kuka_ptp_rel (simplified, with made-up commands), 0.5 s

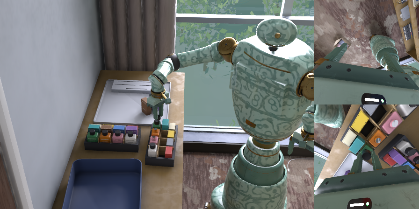R joints 56 55 -45 105 118 -132 -9, 466 -329 143, -1 0 -100, 99 11 -1, 26. L joints 37 99 -28 143 128 -102 80, 284 358 217, 0 0 -100, 0 -100 0, 110. Torso joints 326. Base. Camera 1547 914 1352, -54 -62 -57, -76 65 0

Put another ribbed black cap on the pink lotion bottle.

R: PTP_REL {A1 7.44, A2 -18.60, A3 -1.47, A4 -19.31, A5 -5.09, A6 -6.57, A7 -14.77}
R: GRIP(21.5)
L: PTP_REL {A1 -0.06, A2 -0.07, A3 -0.10, A4 -0.03, A5 -0.15, A6 0.04, A7 -0.01}
